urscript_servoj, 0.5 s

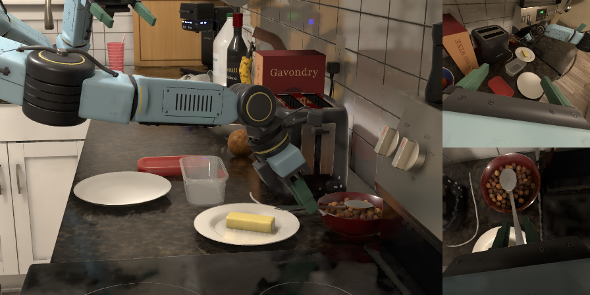R joints 74 36 -81 54 -107 51 11, 686 -325 937, 52 8 -85, 16 -99 1, 28. L joints 38 41 -6 139 -102 83 12, 390 150 1208, 53 -71 -46, -79 -61 2, 110. Torso joints 336. Camera 403 -1311 1329, 13 95 -28, 99 -13 0
servoj([1.2886, 0.6212, -1.4104, 0.9381, -1.8636, 0.8914, 0.1981]) # right
rq_move(190) # right
servoj([0.6710, 0.7243, -0.1085, 2.4226, -1.7862, 1.4516, 0.2073]) # left
rq_move(0) # left
set_torso([0.336])

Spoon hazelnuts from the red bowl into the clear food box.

servoj([1.1509, 0.7679, -1.3989, 1.1993, -2.2228, 0.5583, 0.5379]) # right
